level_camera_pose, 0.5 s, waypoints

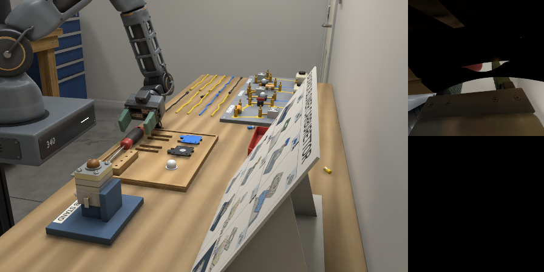R -176 347 968, -25 36 -90, 96 1 -26, 59. Base. Camera 1221, 0 36 93, 100 -1 0
R456587492475536410596501474059 B500500500

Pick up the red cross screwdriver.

R455591489475536410597501474048
